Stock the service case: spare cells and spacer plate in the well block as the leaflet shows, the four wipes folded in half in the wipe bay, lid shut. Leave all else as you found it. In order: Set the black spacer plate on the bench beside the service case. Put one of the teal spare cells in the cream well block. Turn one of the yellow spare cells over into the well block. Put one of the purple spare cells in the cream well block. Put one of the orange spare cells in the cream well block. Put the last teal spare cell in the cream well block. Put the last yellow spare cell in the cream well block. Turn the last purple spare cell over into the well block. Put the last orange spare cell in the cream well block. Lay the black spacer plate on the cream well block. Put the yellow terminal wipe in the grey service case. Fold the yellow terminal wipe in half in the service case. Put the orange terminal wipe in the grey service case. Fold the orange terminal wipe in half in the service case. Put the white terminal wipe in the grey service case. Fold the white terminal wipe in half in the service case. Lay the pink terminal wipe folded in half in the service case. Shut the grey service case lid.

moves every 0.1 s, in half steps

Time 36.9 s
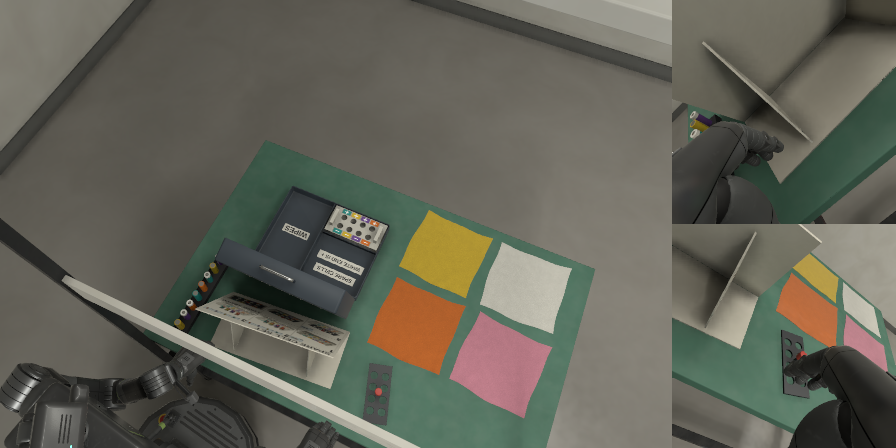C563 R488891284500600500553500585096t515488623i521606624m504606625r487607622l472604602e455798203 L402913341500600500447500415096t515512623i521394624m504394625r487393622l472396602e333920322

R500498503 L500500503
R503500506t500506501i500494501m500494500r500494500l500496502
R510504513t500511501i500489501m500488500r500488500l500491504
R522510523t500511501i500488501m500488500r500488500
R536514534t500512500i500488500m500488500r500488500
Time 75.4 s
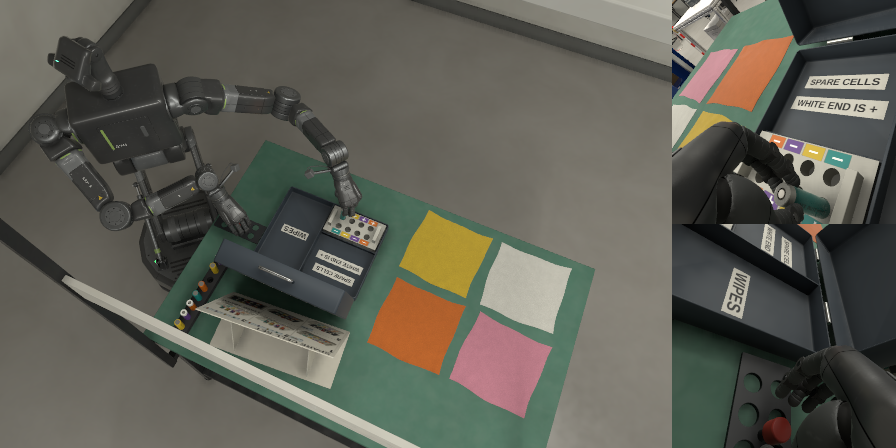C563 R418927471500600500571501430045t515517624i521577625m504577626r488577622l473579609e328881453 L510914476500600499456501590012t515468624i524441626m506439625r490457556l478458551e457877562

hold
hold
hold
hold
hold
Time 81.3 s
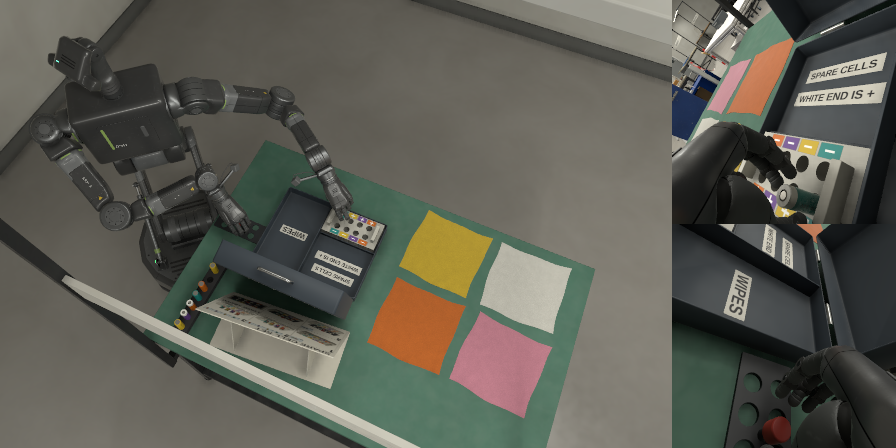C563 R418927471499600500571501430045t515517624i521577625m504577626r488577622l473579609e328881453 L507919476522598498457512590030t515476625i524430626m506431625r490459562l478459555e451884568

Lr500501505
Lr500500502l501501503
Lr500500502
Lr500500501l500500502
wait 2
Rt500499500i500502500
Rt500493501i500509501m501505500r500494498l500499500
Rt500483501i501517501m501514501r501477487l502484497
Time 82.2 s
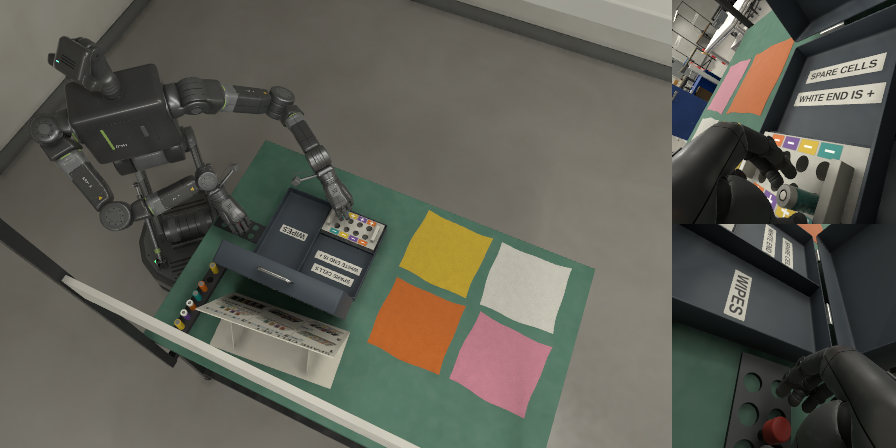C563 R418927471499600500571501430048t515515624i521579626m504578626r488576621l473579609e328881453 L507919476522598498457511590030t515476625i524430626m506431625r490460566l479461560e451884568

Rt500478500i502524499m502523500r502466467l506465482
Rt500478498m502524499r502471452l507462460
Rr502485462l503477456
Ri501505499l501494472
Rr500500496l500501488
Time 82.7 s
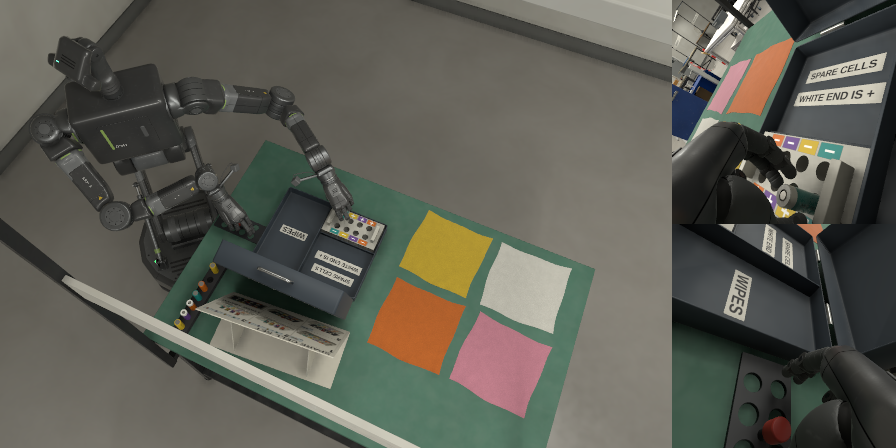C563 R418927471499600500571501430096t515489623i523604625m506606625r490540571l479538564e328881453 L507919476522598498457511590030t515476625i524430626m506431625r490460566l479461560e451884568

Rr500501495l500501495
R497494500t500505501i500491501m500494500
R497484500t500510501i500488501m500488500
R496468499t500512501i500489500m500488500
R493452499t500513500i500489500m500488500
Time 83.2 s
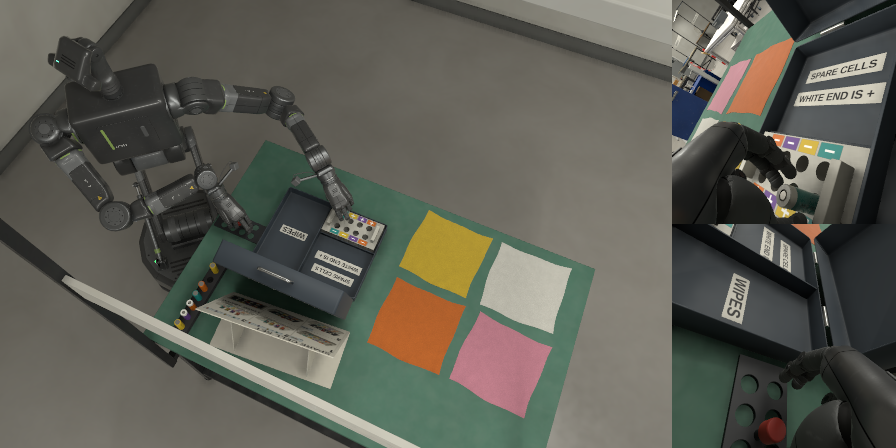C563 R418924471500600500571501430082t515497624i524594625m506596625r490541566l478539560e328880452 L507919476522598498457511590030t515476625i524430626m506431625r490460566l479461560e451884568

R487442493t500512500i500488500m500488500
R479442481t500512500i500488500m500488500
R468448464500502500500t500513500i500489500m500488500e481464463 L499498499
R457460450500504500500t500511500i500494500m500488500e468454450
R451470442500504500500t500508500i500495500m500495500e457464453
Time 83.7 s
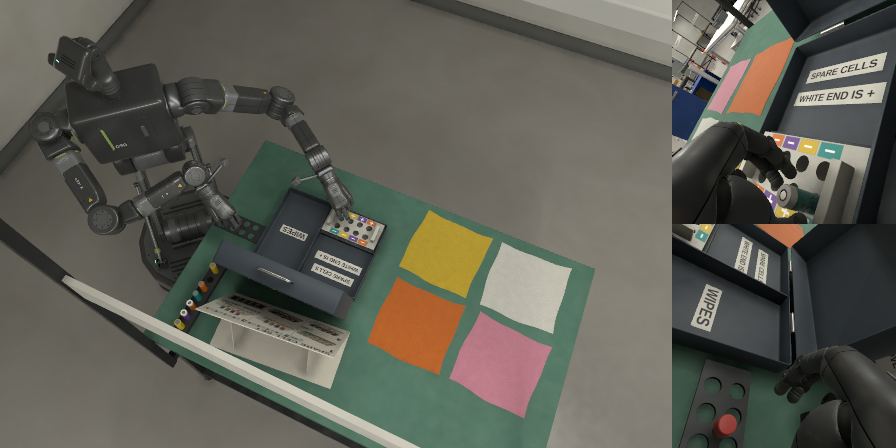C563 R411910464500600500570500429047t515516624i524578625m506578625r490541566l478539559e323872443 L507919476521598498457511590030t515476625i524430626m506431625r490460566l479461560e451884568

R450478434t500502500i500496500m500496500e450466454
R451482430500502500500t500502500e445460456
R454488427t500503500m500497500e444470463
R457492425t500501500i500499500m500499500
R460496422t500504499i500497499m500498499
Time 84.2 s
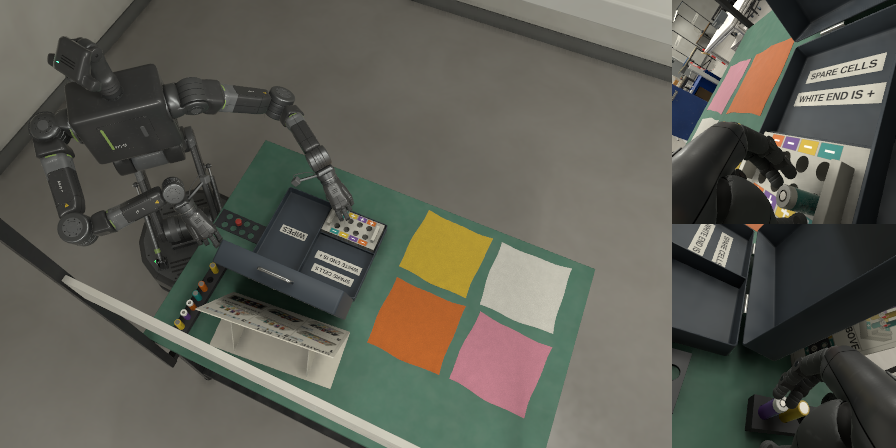C563 R398906445500600500569500427038t515521624i524574625m506573625r490541566l478539559e307864432 L507919476521598498457511590030t515476625i524430626m506431625r490460566l479461560e451884568

R463498419t500499500i500499500m500501500
R464498420t500499500m500501500
R463498422i500501500
R463498419i500501500
R465498419
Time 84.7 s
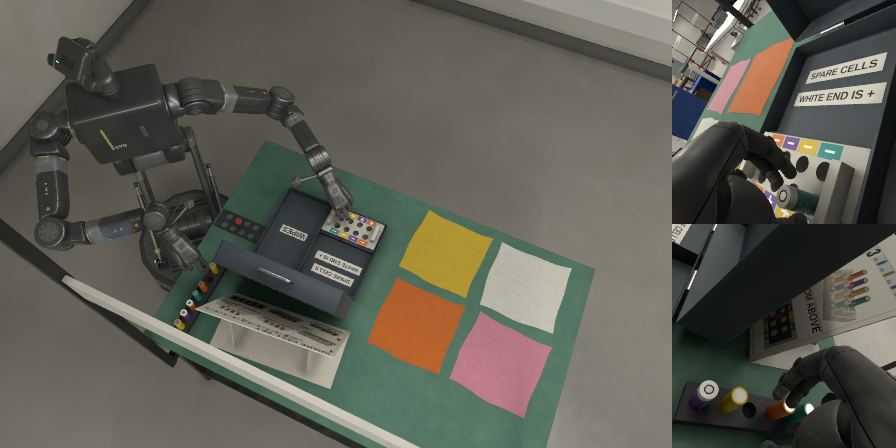C563 R388906423500600500569500428038t515520624i524573625m506574625r490541566l478539559e292863428 L507919476521598498457511590030t515476625i524430626m506431625r490460566l479461560e451884568

R467500418
R471500419
R475502418
R478504418
R478504415
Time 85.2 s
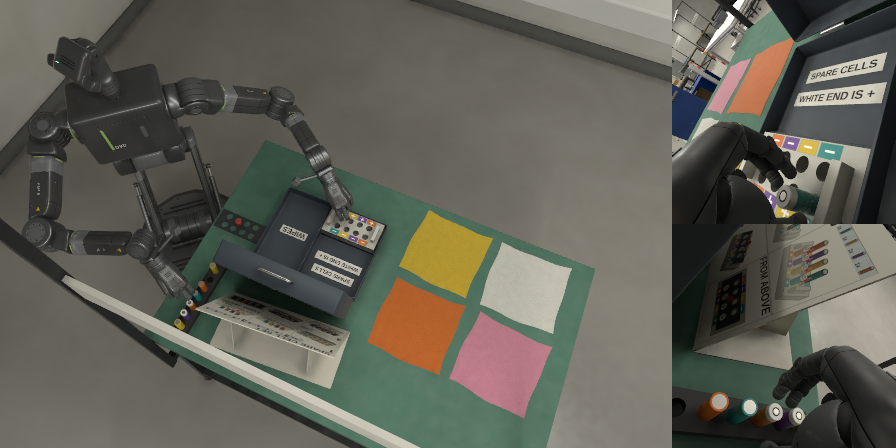C563 R381907400500600500569500428038t515520624i524573625m506574625r490541566l478539559e285862427 L507919476522598498457511590030t515476625i524430626m506431625r490460566l479461560e451884568

R481504418
R482504422
R485506433
R486508449
R490508465
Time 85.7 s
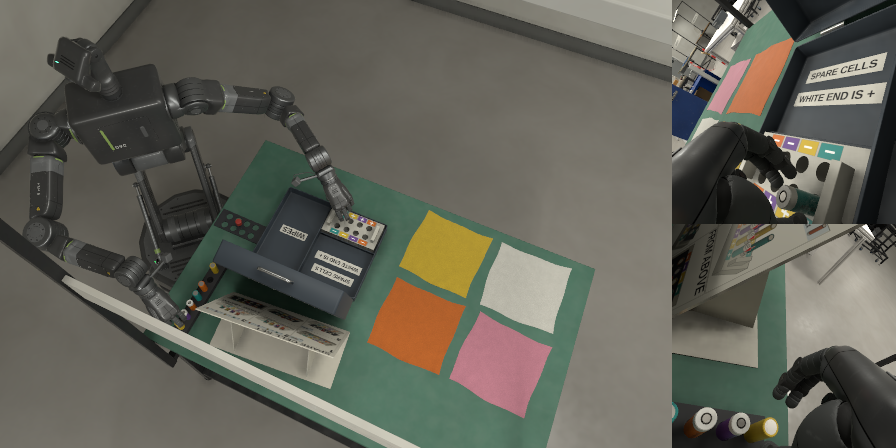C563 R377909380500600500569501427038t515520624i524573625m506574625r490541566l478539559e287861427 L507919476522598498457511590030t515476625i524430626m506431625r490460566l479461560e451884568

R495504480
R496502493
hold
hold
hold
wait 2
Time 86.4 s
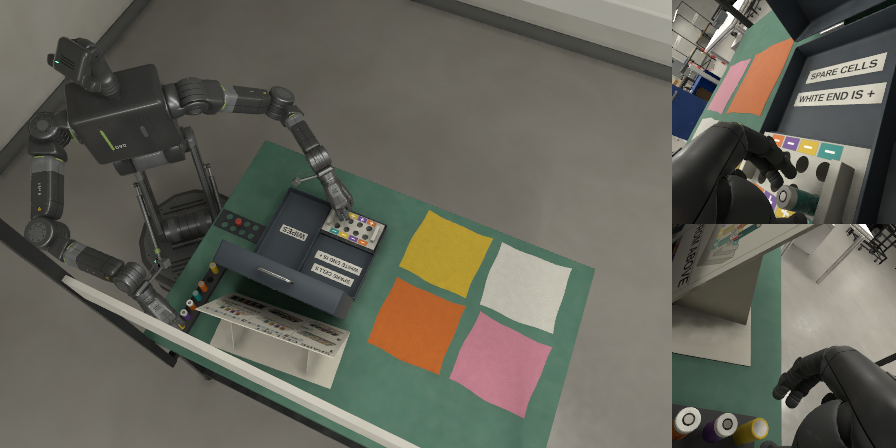C563 R377910377500600500569500427038t515520624i524573625m506574625r490541566l478539559e288862427 L507919476521598498457511590030t515476625i524430626m506431625r490460566l479461560e451884568

hold
R500496503
hold
R499498501
hold
R496500501
R496508501
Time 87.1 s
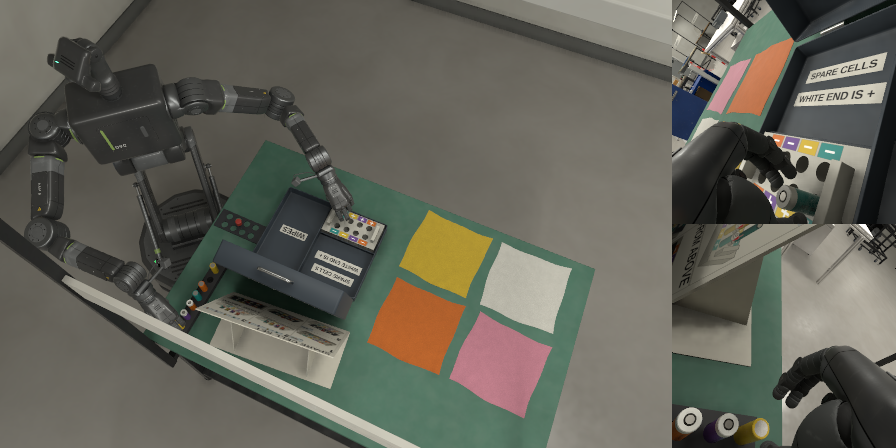C563 R377910377500600500569500427038t515520624i524573625m506574625r490541566l478539559e288862427 L507919476521598498457511590030t515476625i524430626m506431625r490460566l479461560e451884568

R499520501
R499532501
R497538503e504512504
R497534503
R497524500
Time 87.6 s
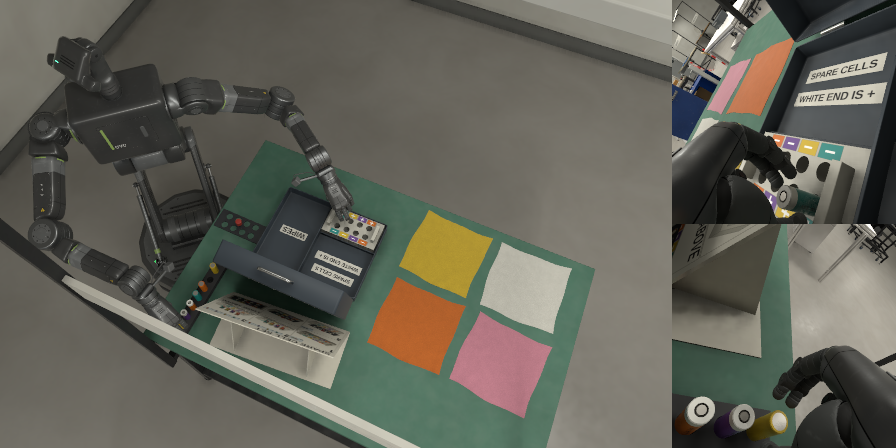C563 R377919378500600500569500427038t515520624i524573625m506574625r490541566l478539559e288865428 L507919476522598498457511590030t515476625i524430626m506431625r490460566l479461560e451883568

R497512500
hold
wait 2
Rt500505500i500495500m500496500
hold
Rt500505500i500495500m500496500
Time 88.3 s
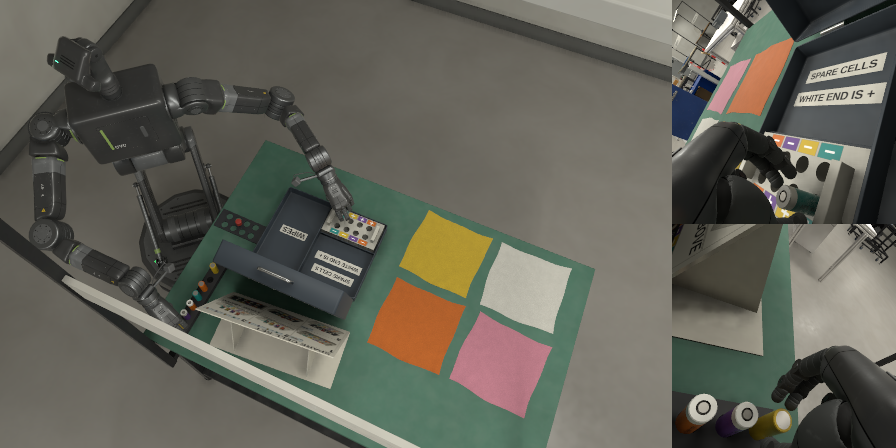C563 R377921377500600500569500427031t515524624i524569625m506570625r490541566l478539559e288866429 L507919476521598498457511590030t515476625i524430626m506431625r490460566l479461560e451884568

R499498501t500504500i500495500m500496500
Rt500504500i500495500m500496500
Rt500504500i500495500m500496500
Rt500504500i500495500m500496500
Rt500504500i500495500m500496500
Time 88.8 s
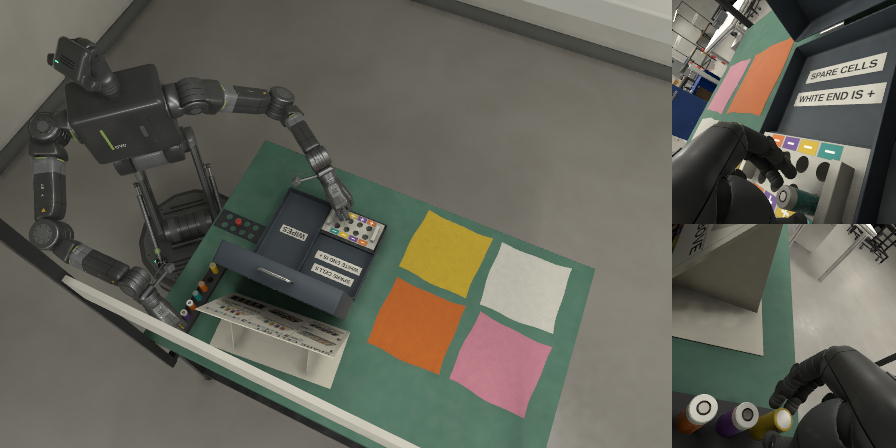C563 R377921377500600500569500427019t515529624i524562625m506565625r490541566l478539559e289866429 L507919476521598498457511590030t515476625i524430626m506431625r490460566l479461560e451884568

Rt500504500i500495500m500496500
Rt500499500i500495500m500496500
Rt500499500i499500500m500495500
Rt500504499i499498499m500499500
Rt501511498i499497499m500499499r500500498l500500499
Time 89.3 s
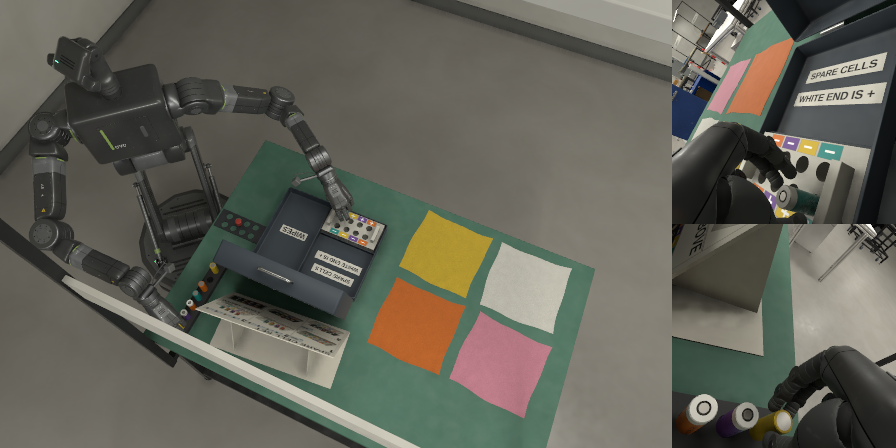C563 R377921377500600500569500427016t515529625i523559626m506560626r490541566l478539559e289866429 L507919476521598498457511590030t515476625i524430626m506431625r490460566l479461560e451884568

Rt501514496i499494498m500498498r500500497l501500497
Rt501512497
Ri499493498m500495498r500500497
Rm500494498r500500497l501500498
Rl501500498
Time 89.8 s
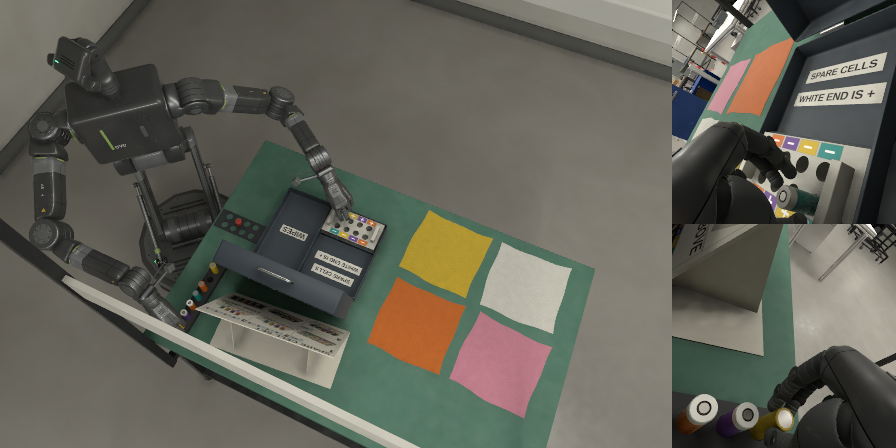C563 R377921377500600500569500427013t515532624i524559626m506562625r490540562l479539556e289866429 L507919476521598498457511590030t515476625i524430626m506431625r490460566l479461560e451884568

Rt501511497r500500497l500500498
R497496500l500500498 L499492501t500504500i500496500m501496500
R497492500r500500497l500500498 L499482501
R497482500l500501498 L493470501499500501500t500503500
R497470503r500501498l500501498 L487458504499500504500m500499500
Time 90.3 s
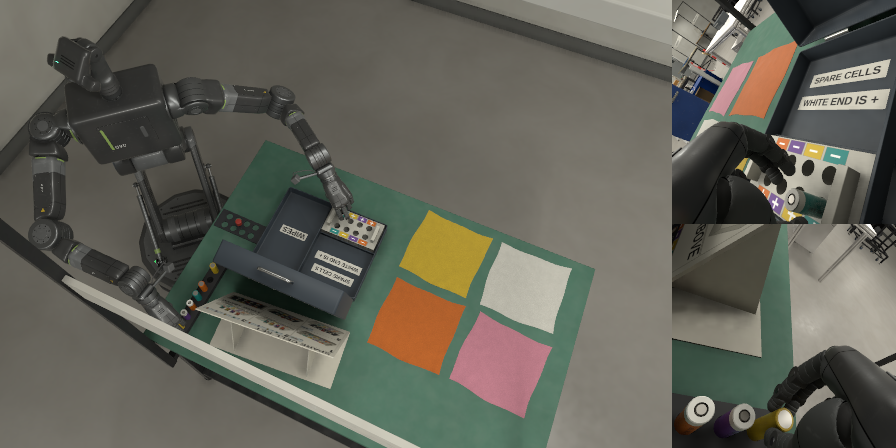C563 R377919377500600500569500427013t515532624i524559626m506561625r490540558l479540553e288865429 L507916476521598497457512590037t515480625i524427626m507427625r490460566l479461560e452883568

R496456504 L476448510499500507500
R496442504t502512497i499493498r499501499l500501499 L460444514496500510500
R494434511501500499500t502514496i498492497m500493497r499501499 L446448519493500515500
R494430523503502497500l500501499 L435454522491502520500
R495436535506502494500r500501499e479474493 L429460522488502523500
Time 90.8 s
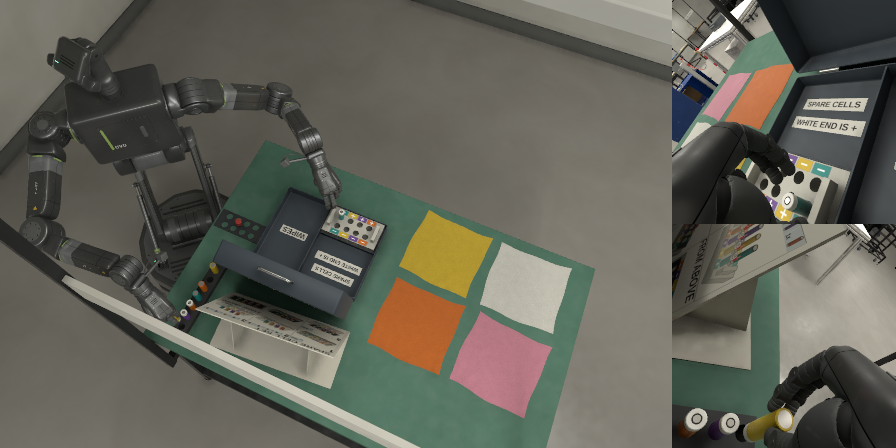C563 R376903381502600501568500427013t515532624i524558625m506561625r490542557l478541551e285859427 L493902480508599491456511589038t515480625i524426626m506427626r490460566l479461560e450882573

R497448548509502489500r500501499e470484495 L429466519490500524500
R501462561511502483500e469500500 L432472511490500527500
R504472569516502479500 L433476504488502528500
R502480568517502478500 L438482499487502530500
R502484559519504476500 L441486494487502530500
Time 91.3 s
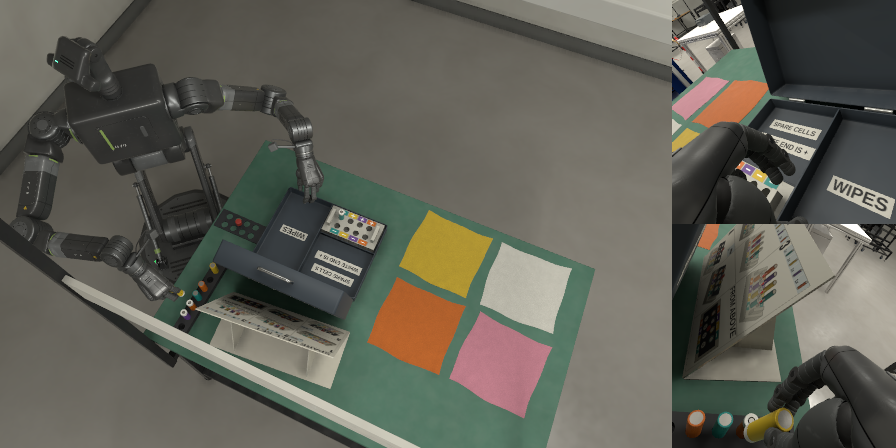C563 R377895397517598512567498425013t515532624i524558625m506561625r490542556l478542551e276860427 L476896482485597481455510588038t515480625i524426626m506427626r490460566l479461560e444888575

R502488548520504475500 L442486490487500530500
R498492535520504475500 L442486490487500530500
R497496531521504473500 L442488490487502530500
R498496530520504472500 L439488490487502530500
R498496527519504473500 L441490491487502530500e476524501
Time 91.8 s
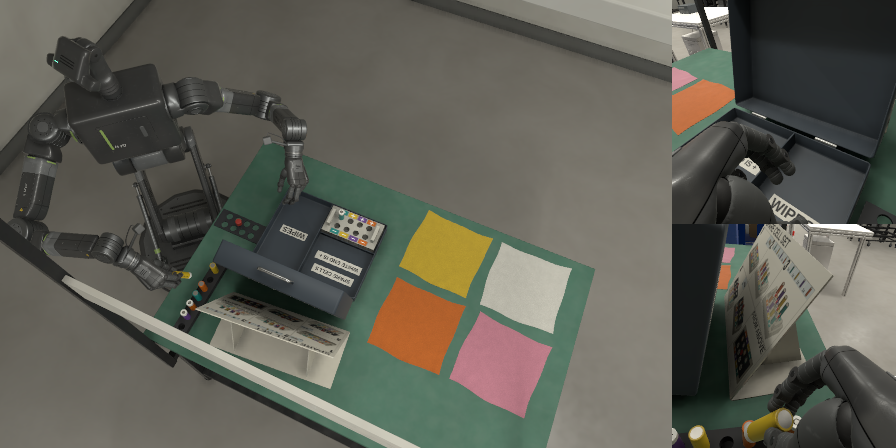C563 R379892409543585530562496422013t515532624i524558625m506561625r490542556l478542551e267869431 L457892479456584469453508588038t515480625i524426626m506427626r490460566l479461560e438895574

R498496530519504473500e472528517 L442490490486502531500e473524501
R498496530519504473500 L442490487486500531500
R498496530519502473500 L442492481486500528500
R497498528521502473500 L442494475486502528500
R498498530521504473500 L442496470487502530500
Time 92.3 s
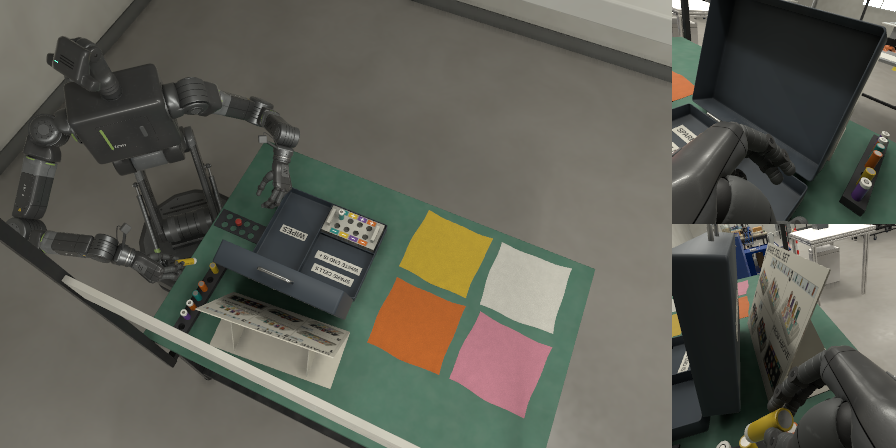C563 R379891418563565542558495419013t515532624i524558625m506561625r490542556l478542551e260877436 L441890473435564459452506587038t515480625i524426626m506427626r490460566l479461560e430902573

R500498528519504473500 L442498467487500530500
R500498528519504473500 L442498464487500530500
R498498530520504472500 L442498464487502530500
R500500531519504473500 L442500464487502530500
R501498530520504475500 L444500463486500528500
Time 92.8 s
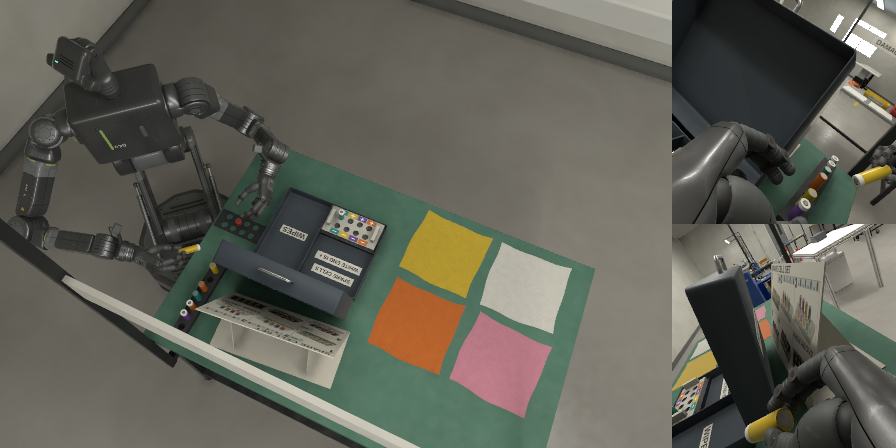C563 R380890426579539548554496416013t515532624i524558625m506561625r490542556l478542551e255888444 L425889463420538454451503587038t515480625i524426626m506427626r490460566l479461560e420910567

R501498530520504475500 L444500463486500528500
R501498533520504472500 L441500463487500530500
R501500533520504472500 L441500463487500530500
R501500530517504475500 L445500464487500527500e437526470
R501498524516502479500 L452500468488500525500e448518478
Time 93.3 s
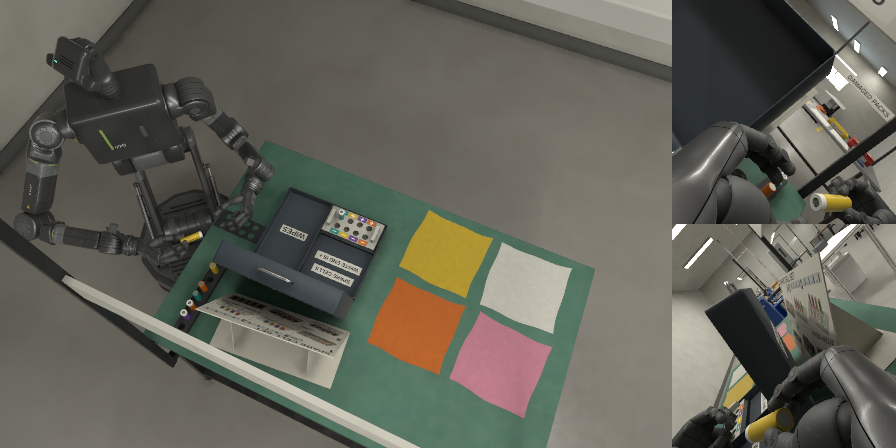C563 R381888435586510550550499413013t515532624i524558625m506561625r490542556l478542551e254897454 L409888453413509451451501587038t515480625i524426626m506427626r490460566l479461560e404918560

R501498518513502482500 L463500477491502520500e475506494
R501500513509502489500 L478502486494500511500e493500504
R501500507506500494500 L489502491497500506500e500498506
hold
L499498499
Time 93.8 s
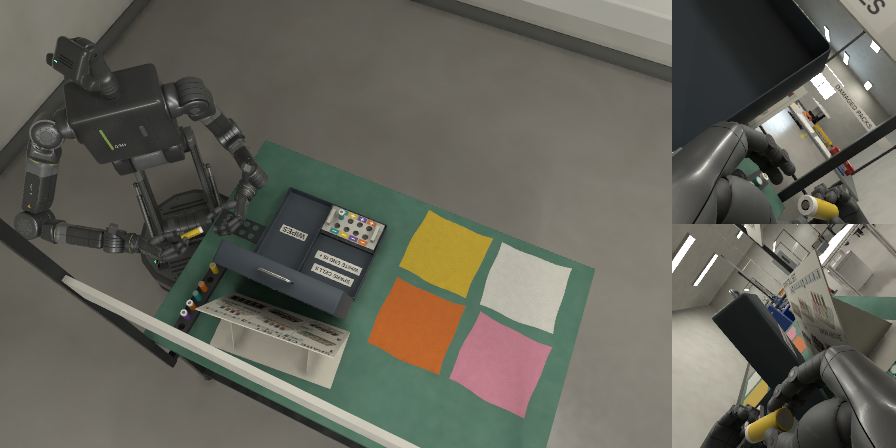C563 R381888437587500549549500413013t515532624i524558625m506561625r490542556l478542551e253898455 L404888450413499451451501587038t515480625i524426626m506427626r490460566l479461560e401919559

R500500500
hold
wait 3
R501500499 L503500500
hold
R501498499
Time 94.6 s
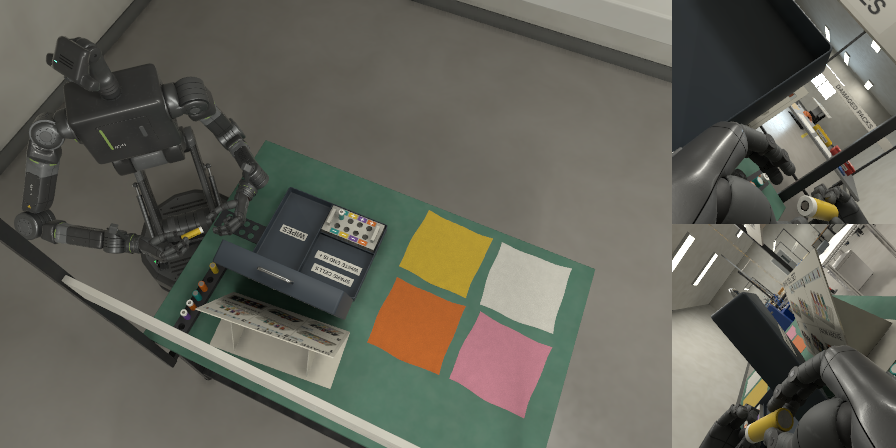C563 R382888437587500549549500413013t515532624i524558625m506561625r490542556l478542551e253898455 L405888450413500451451501587038t515480625i524426626m506427626r490460566l479461560e401919559

hold
hold
L493500496
L486500491
L479500487499498501500e500500503
L473502484499498504500e506498509
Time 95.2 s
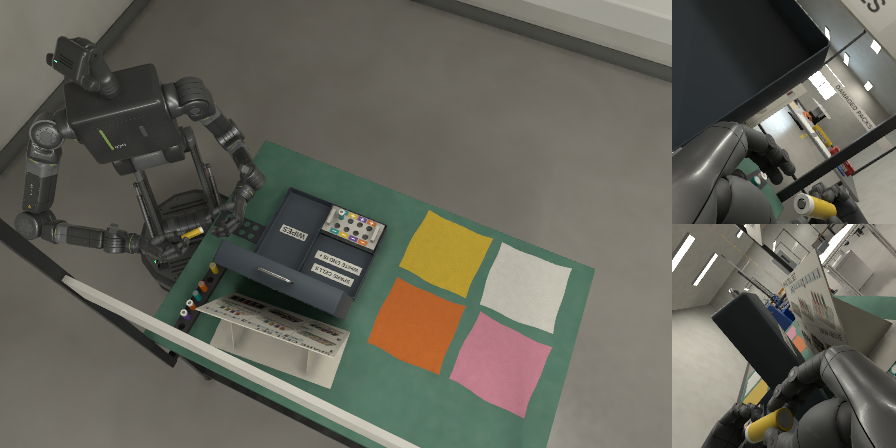C563 R382888437587500549549500413013t515532624i524558625m506561625r490542556l478542551e254898455 L403888449413499451451501587038t515480625i524426626m506427626r490460566l479461560e401919559

L470502484e500500506
L470502484499498501500e501498504
L476500487499498501500e507498504
L483502491e508498506
Le506498503
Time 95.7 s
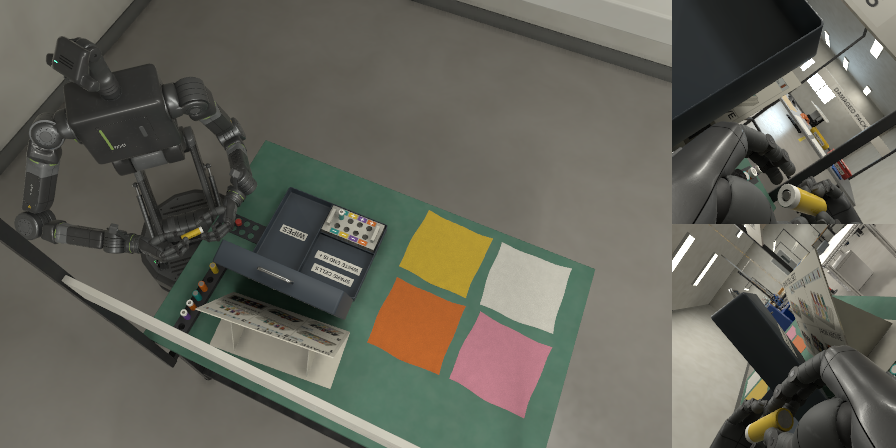C563 R381888437587500549549500413013t515532624i524558625m506561625r490542556l478542551e254899455 L395889445414497450450500587038t515480625i524426626m506427626r490460566l479461560e402918560

hold
Rt503514495m499493497r500501500
L499498499
hold
Lt500496500i500505500m500503500
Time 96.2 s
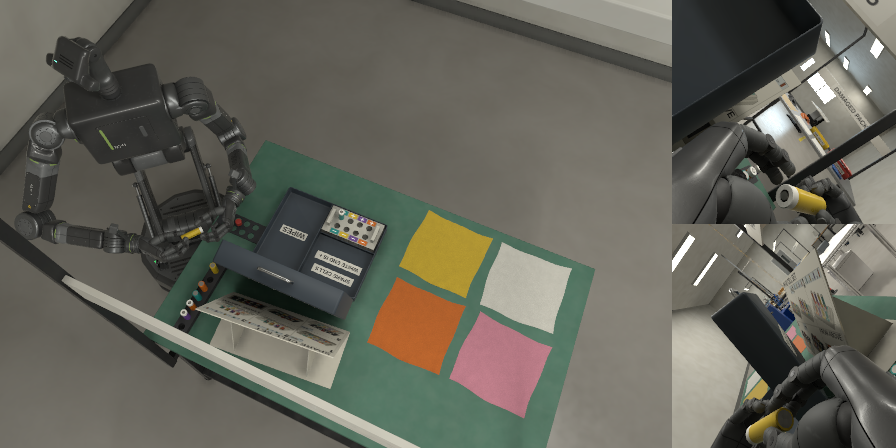C563 R382888437587500549549500413012t516532624i524558625m506561625r490543556l478542551e253898455 L395889445414497450450500587038t515480625i524426626m506427626r490460566l479461560e403918560

Lt500494500i500507500m500505500
Lt500494500m500505500
Lt500494500i500507500m500506500
L500500500t500495500i500507500m500506500
Rt501514496 Lt500495500i500507500m500506500
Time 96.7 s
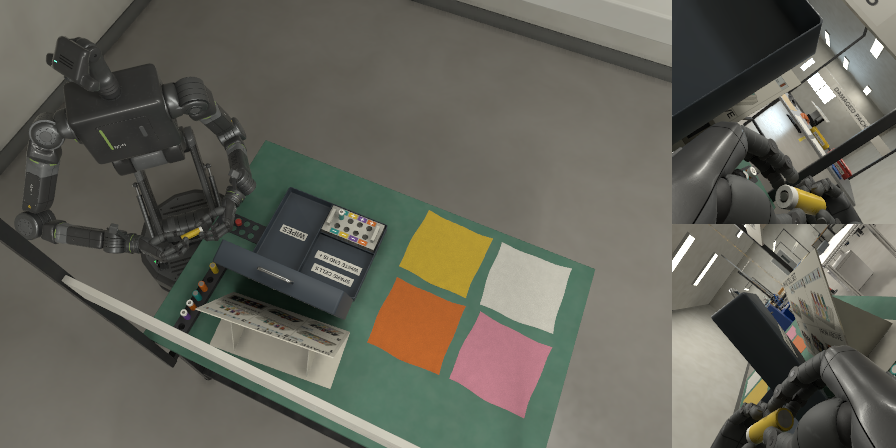C563 R382888437587500549549500413012t516532624i524558625m505561625r490543556l478542551e253898455 L395889445414497450450500587021t515472625i524436626m506435626r490460566l479461560e403918561

Lt500495500i500507500m500506500
Lt500495500i500507500m500506500
Lt500498499i500503499m500501499
Lt501492497i499504498m500503498r500500499l500500499
Lt501486495i498505497m499505497r500500497l501500497
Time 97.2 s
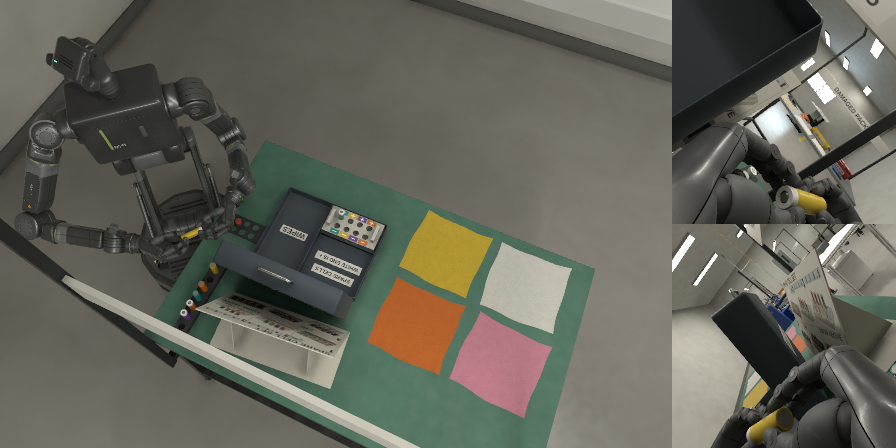C563 R382888437587500549549500413012t516532624i524558625m505561625r490543556l478542551e253898455 L395889445414497450450500587015t515470625i524441626m507439625r490460566l478461560e403918561

Lt502483495i498507497m499507497
Lt502485496i498508497r500500497
Lr500500497l501500498
Rt500514496 Ll500500498
Lr500500497l500500498
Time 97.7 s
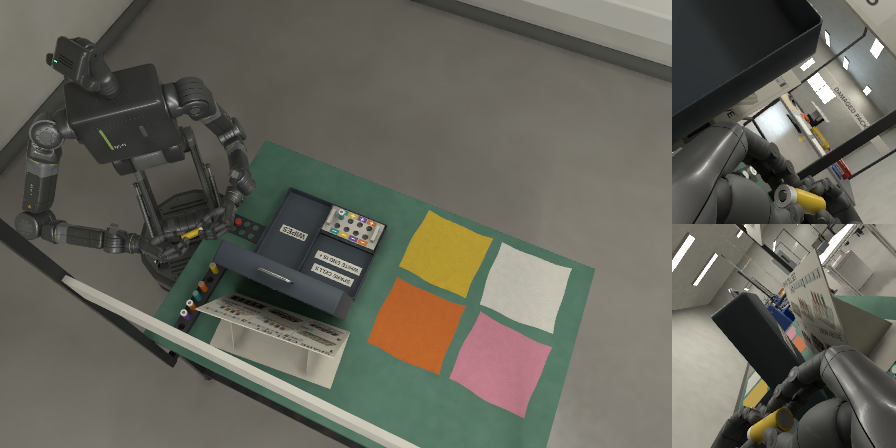C563 R382888437587500549549500413012t516532624i524558625m505561625r490543556l478542551e254898455 L395889445414497450450500587013t515468624i524441626m506439625r490460562l479461556e402918561

Lr500500497l500500498
Rt500511497i499494498m500495498
Rt500504499i500498499m500498499 Lr500499497l500499498
Rt500499500i500501500m500501500
Rt500499500i500502500m500501500
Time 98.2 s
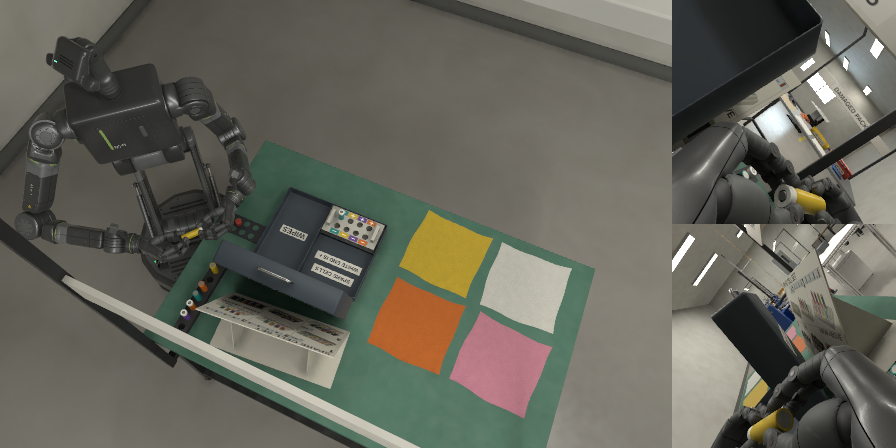C563 R382888437587500549549500413014t515531624i524559625m505562625r490543556l478542551e254898455 L395889445414497450450500587013t515468624i523441626m506439625r490459558l479460553e402918561

Rt500498500i500502500m500502500 Lt501486496r499499499l500499499
R500500500t500498500i500503500m500502500
Rt500494500i500507500m500506500r500499501l500499501
Rt500492500i500512500m500510500r500500503 Lr500499499l500499499
Ri500510500m501508500r500499504l501498505
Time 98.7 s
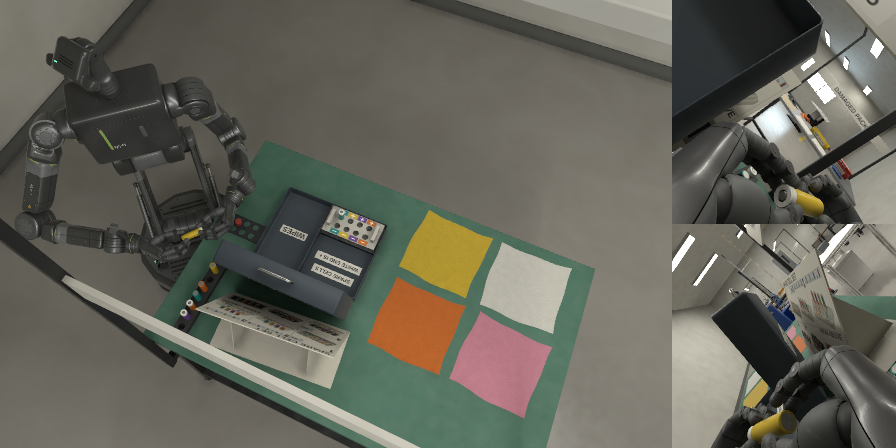C563 R382888437587500549549500413027t515525624i524566625m505568625r490542557l478541551e253898455 L395889445414497450450500587012t514468624i523442625m506439625r490458557l478459552e403918561

Rm501504500r500499503l501499504
Rr500498506
Rl500501503
Rr500499505l500500503
Rr500500502
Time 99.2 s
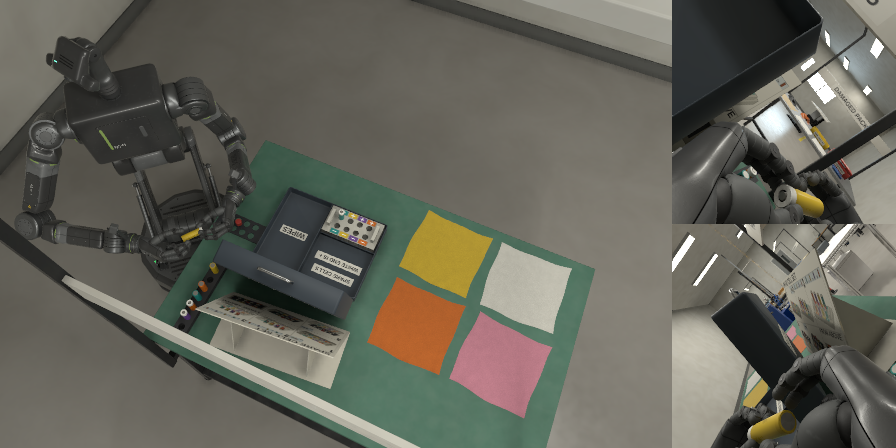C563 R382888437587500549549500413036t515521624i524572625m506572625r490541565l478540557e253898455 L395889445414497450450500587012t514468624i523442625m506439625r490458556l478458551e403918561

Rr500500501
Rl500500501
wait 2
R497498497 L506498503
R492498494l501499501 L515498507
R483500491 L527500516
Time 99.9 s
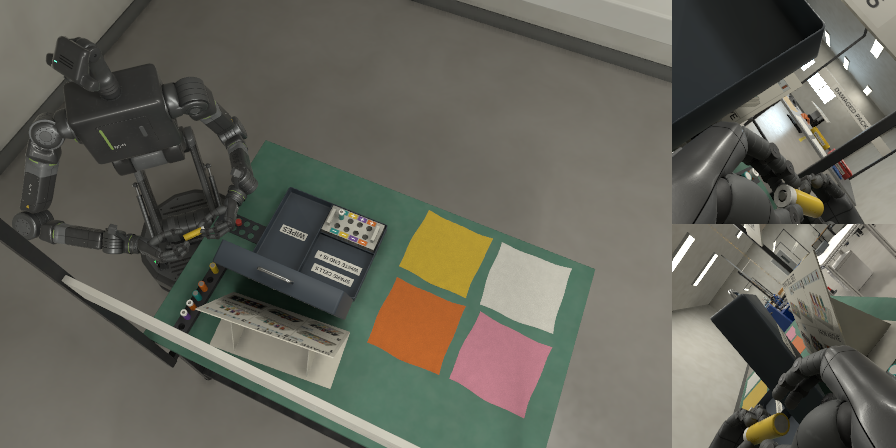C563 R380888436587500549549500413036t515521624i524572625m506572625r490540566l479539559e253897455 L397889446414497450450500587012t514468624i523442625m506439625r490458556l478458551e403918561

R476500487 L538500522500500497500
R469498483 L548500529504500490500
R459500481500502500500 L556498534507500485500
R446500483 L560496539510500479500
R438500482500502500500 L560496539512500475500
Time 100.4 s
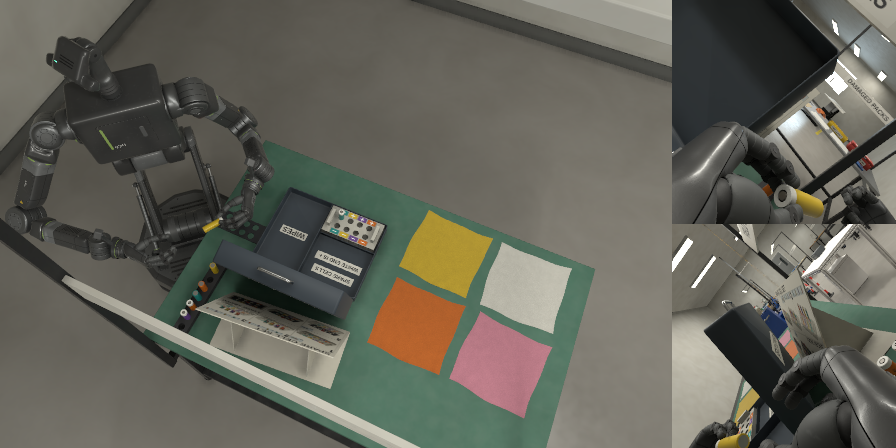C563 R369888432588500548548500412036t515521624i524572625m506572625r490540566l479539560e245897460 L412890456414512450450502586012t514468624i523442625m506439625r490458556l478458551e413913568

R431502484499504499500 L559494540514500472500
R424502485499504499500 L559496540516498470500
R420504484500504500500 L559496537513498470500
R420504484501504499500 L559496537513500470500
R420504484501504499500 L560496539516500470500
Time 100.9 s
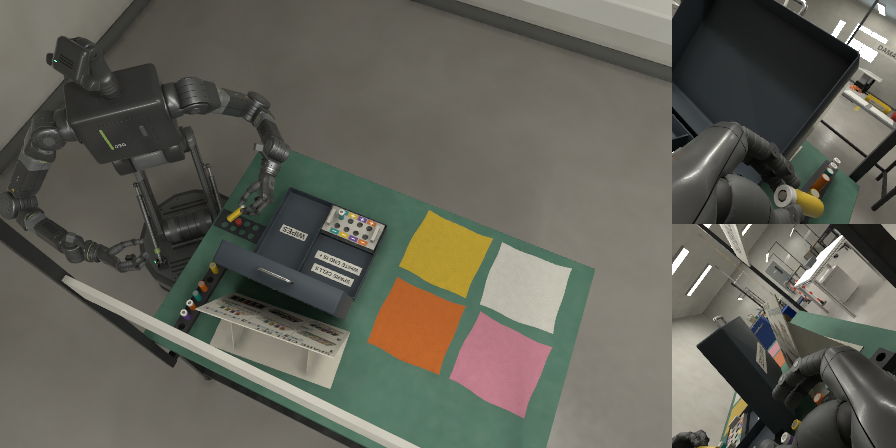C563 R347889427590500544544500410036t515521624i524572625m506572625r490540566l479539560e233898474 L429890467423542453450504586012t514468624i523442625m506439625r490458556l478458551e426902577

R420504484500504500500e459488543 L559496537516500470500
R420502484500504500500e461484541 L559496535513500470500
R421504482500504500500e467488541 L559498532513500470500
R431504484501504499500e476490535 L558500527516500470500
R445502487501504499500 L555500522516500470500
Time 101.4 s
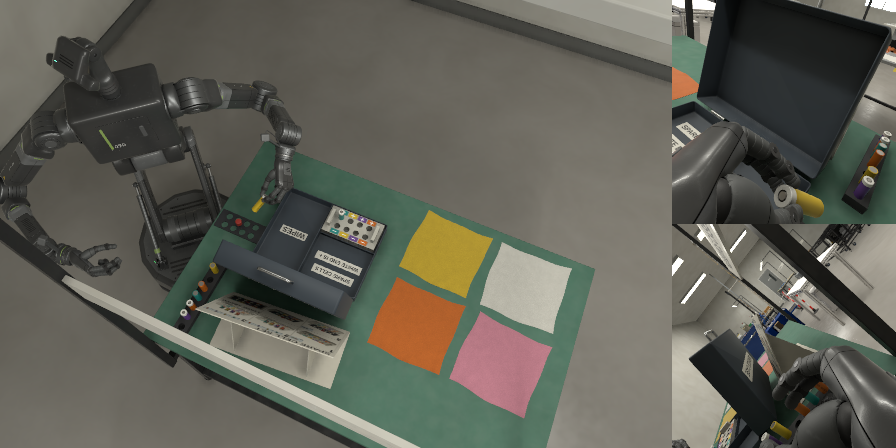C563 R327890424591500540540500409036t515521624i524572625m506572625r490540566l479539560e224895485 L446890477438568460451506587012t514468624i523442625m506439625r490458556l478458551e435892582

R460502491 L556502515516500470500
R476502493 L556506509514500469500
R489500494500500500500 L557506506514500469500
L555504505513498470500
L554504506516498470500
